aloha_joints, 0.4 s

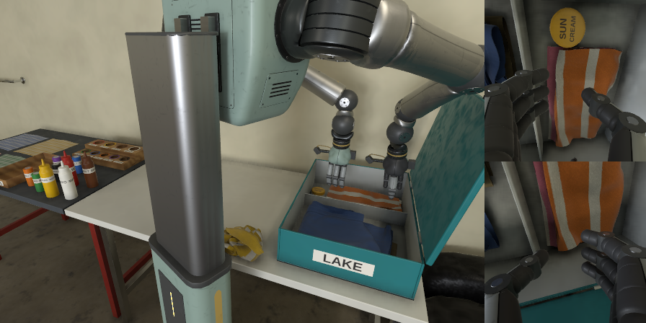R joints 76 28 -111 74 -51 -13 114, 617 -201 118, 21 0 -98, 92 35 20, 40, tips 0 -30 145, 23 28 147, 0 28 147, -23 28 146. L joints 77 -3 -116 65 -61 -10 -1, 550 -23 119, 14 4 -99, 93 33 15, 40, tips 0 30 145, 23 -28 146, 0 -28 147, -23 -28 147. Torso joints 921. Base. Camera -406 -523 648, 62 67 -41, 73 -68 -1
[1.340, -0.046, -2.025, 1.129, -1.065, -0.182, -0.009, 0.32, 0.000, 0.030, 0.145, 0.023, -0.028, 0.146, 0.000, -0.028, 0.147, -0.023, -0.028, 0.147, 1.326, 0.494, -1.940, 1.283, -0.895, -0.229, 1.998, 0.32, 0.000, -0.030, 0.145, 0.023, 0.028, 0.147, 0.000, 0.028, 0.147, -0.023, 0.028, 0.146, 0.921, 0.000, 0.000, 0.000]

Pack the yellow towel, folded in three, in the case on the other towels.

[1.343, -0.045, -2.021, 1.131, -1.070, -0.176, -0.009, 0.32, 0.000, 0.030, 0.145, 0.023, -0.028, 0.147, 0.000, -0.028, 0.147, -0.023, -0.028, 0.146, 1.329, 0.496, -1.938, 1.289, -0.901, -0.229, 2.001, 0.32, 0.000, -0.030, 0.145, 0.023, 0.028, 0.147, 0.000, 0.027, 0.146, -0.023, 0.028, 0.147, 0.921, 0.000, 0.000, 0.000]
